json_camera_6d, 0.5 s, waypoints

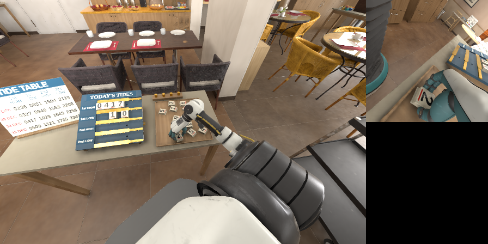R -26 86 755, -1 62 78, -91 31 -26, 35, tips 15 22 124, 24 72 125, 6 72 125, -10 40 61, -21 40 55. Base. Head -40 50. Camera 674, 2 -62 -78
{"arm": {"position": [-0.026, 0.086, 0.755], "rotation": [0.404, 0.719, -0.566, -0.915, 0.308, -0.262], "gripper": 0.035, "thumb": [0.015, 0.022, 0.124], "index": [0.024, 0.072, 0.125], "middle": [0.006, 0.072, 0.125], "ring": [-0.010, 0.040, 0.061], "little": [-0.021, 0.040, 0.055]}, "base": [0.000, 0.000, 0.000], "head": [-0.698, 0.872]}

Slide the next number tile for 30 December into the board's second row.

{"arm": {"position": [-0.054, 0.010, 0.729], "rotation": [0.120, 0.875, -0.469, -0.993, 0.098, -0.070], "gripper": 0.020, "thumb": [0.017, 0.044, 0.118], "index": [0.023, 0.060, 0.122], "middle": [0.006, 0.060, 0.121], "ring": [-0.010, 0.041, 0.057], "little": [-0.021, 0.041, 0.051]}, "base": [0.000, 0.000, 0.000], "head": [-0.695, 0.870]}
